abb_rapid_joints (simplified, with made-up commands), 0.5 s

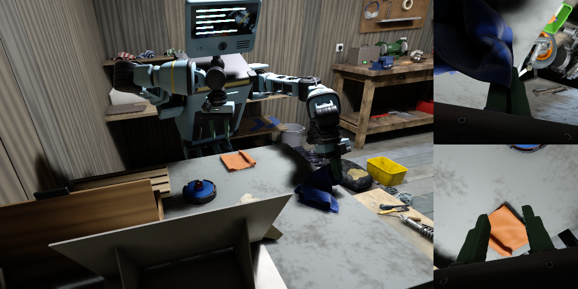R joints 152 36 -108 105 -65 84 100, 479 -156 193, 0 0 -100, -58 -82 -1, 40. L joints 122 18 -98 55 -99 67 -141, 743 166 60, 39 -1 -92, 2 100 0, 2. Torso joints 361. Base. Camera 1285 -496 558, -84 34 -42, 40 91 -7
T_ROB_R: MoveAbsJ [152.5,35.6,-108.5,105.4,-64.9,84.5,99.8], v10, fine, tool0;
T_ROB_R: g_MoveTo 39.5;
T_ROB_L: MoveAbsJ [121.8,17.8,-97.5,54.6,-98.7,66.7,-141.2], v10, fine, tool0;
T_ROB_L: g_MoveTo 1.9;
Set_torso [361.1];
Set_base [0.0,0.0,0.0];

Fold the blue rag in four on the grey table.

T_ROB_R: MoveAbsJ [152.4,35.5,-108.5,105.3,-64.9,84.5,99.8], v10, fine, tool0;
T_ROB_L: MoveAbsJ [125.0,19.9,-96.8,61.1,-98.4,69.9,-137.3], v80, fine, tool0;
T_ROB_L: g_MoveTo 0.0;
